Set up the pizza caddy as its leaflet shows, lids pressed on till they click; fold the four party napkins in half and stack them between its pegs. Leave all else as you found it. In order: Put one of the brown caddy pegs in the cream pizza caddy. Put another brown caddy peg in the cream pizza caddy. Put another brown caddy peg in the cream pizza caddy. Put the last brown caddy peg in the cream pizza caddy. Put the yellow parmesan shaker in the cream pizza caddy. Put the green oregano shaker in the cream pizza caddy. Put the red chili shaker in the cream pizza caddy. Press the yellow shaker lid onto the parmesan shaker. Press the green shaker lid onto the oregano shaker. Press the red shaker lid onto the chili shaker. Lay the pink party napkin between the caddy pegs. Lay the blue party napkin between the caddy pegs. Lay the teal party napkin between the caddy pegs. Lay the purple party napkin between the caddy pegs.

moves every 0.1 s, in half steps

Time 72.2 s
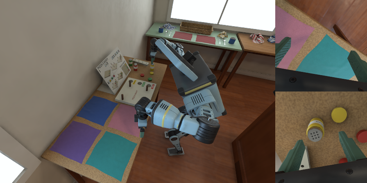C544 R546705583500600500469500405066e612678607 L510693370500600500504500400110e578634333

R506562528
R502566509
R500562500
R500554500
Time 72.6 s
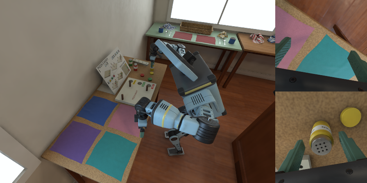C544 R546719585500600500469500405066e618679607 L510693370500600500504500400110e578634333

R500540500
R500526500
R500514500
hold
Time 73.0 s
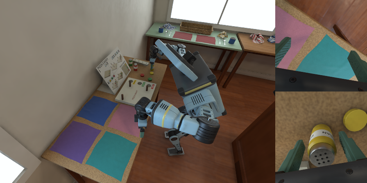C544 R546724585500600500469500405066e620679606 L510693370500600500504500400110e578634333

hold
hold
R497498500500500500486
R494498499500500500460
R497500500500500500460
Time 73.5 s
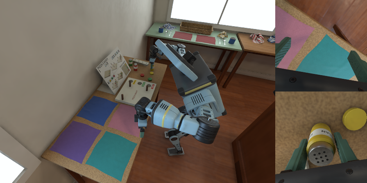C544 R546724585500600500469500405043e619679606 L510693370500600500504500400110e578634333

R500500500500500500460
R500500500500500500490
R500500500500500500490
R500500500500500500490
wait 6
R500492500e497506500
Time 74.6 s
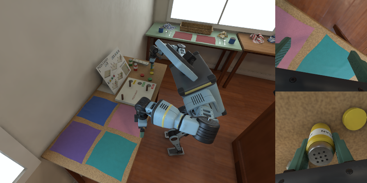C544 R546724585500600500469500405042e619679607 L510693370500600500504500400110e578634333

R500480500e496506501
R500464500e493504500
R499448498
R495432496
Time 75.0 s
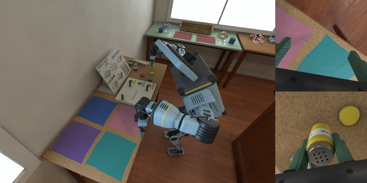C544 R546717585500600500469500405042e618680607 L510693370500600500504500400110e578634333

R487424490
R469438468
R449458448499498498500
R438478436500496500500
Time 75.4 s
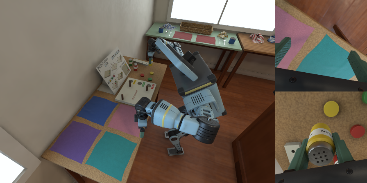C544 R539703579500600500469500405042e605675608 L510693370500600500504500400110e578634333

R435494431500496500500
R433500430
R433500430500498500500
R433500430501496502500
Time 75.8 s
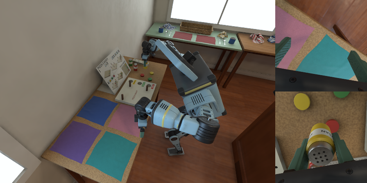C544 R525702563501600500471500404042e585670605 L510693370500600500504500400110e578634333

R433500430501496502500e413478470
R433500430e414476464
R432498431498496501500e419480461
R432500431498496501500e418484453
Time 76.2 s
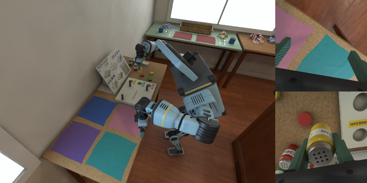C544 R508703545500600500475500403042e565666597 L510693370500600500504500400110e578634333

R435500431500496500500e423484450
R433500430501496502500
R435502431
R440514440501498502500
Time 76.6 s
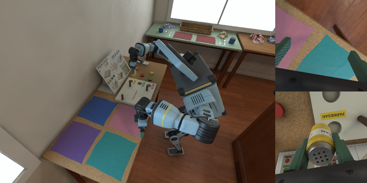C544 R494703530501600500477500403042e549663585 L510693370500600500504500400110e578634333

R450528450
R470540470498498501500
R490548490
R500538500
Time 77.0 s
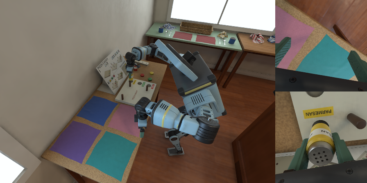C544 R488711524500600500478500402042e542666578 L510693370500600500504500400110e578634333

R501524502
R500512500
hold
hold
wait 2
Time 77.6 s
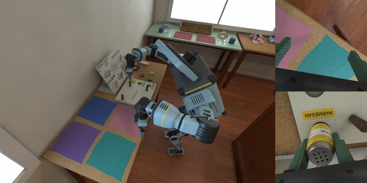C544 R488714524500600500478500402042e542667579 L510693370500600500504500400110e578634333

R500506503
R500512503
R500514500
R500514500
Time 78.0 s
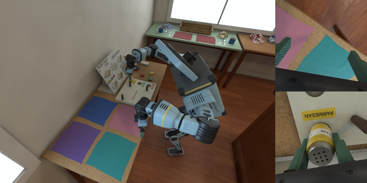C544 R488717524500600500478500403042e542668579 L510693370500600500504500400110e578634333

R500514500
R500512500
hold
hold
